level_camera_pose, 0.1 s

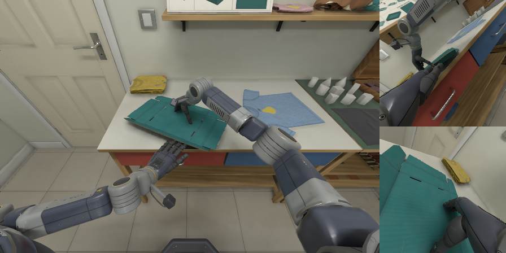R -35 495 555, 1 100 0, -58 0 82, 96, tips 10 -12 122, 21 106 124, 3 107 125, -13 107 122, -28 104 102. L -65 531 292, 16 93 33, -42 37 -83, 27, tips 55 -104 74, 28 -143 97, 5 -149 108, -18 -144 98, -40 -123 85. Base. Head 0 46. Camera 1315, 0 72 70, 100 0 0
R491624389501600500442500582096t500500500i500500500m500500500r500500500l500500500 L484633323516593533458537417027t500500500i500500500m500500500r500500500l500500500 B500500500 E500500

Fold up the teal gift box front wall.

R491626388500600500443500582096t510501501m502499501 L484632327517593533458538418030i499499498m497491489r500499498l500499499 E500499
